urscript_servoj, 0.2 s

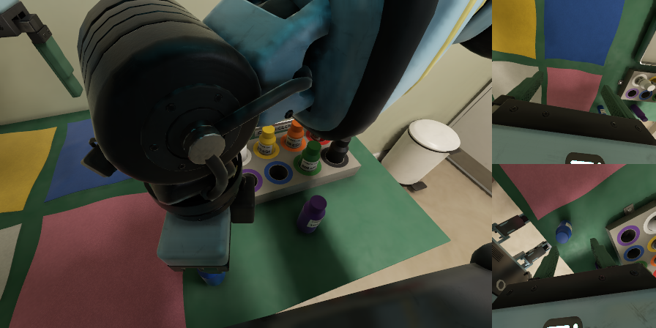R joints 145 13 -89 122 -69 85 -150, 321 1 120, 0 0 -100, 98 -21 0, 61. L joints 136 38 -73 89 100 -115 55, 537 227 221, 0 0 -100, 0 -100 0, 110. Torso joints 295. Base. Head -12 52. Camera 221 -16 389, 60 -13 -79, -21 -98 0
servoj([2.5315, 0.2284, -1.5488, 2.1348, -1.2123, 1.4750, -2.6104]) # right
rq_move(115) # right
servoj([2.3771, 0.6690, -1.2701, 1.5609, 1.7481, -1.9998, 0.9570]) # left
rq_move(0) # left
set_torso([0.295])
set_base([0.000, 0.000, 0.0000])
set_head([-0.2103, 0.9061])

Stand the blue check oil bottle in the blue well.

servoj([2.5274, 0.1704, -1.5404, 2.1284, -1.2229, 1.4583, -2.6192]) # right
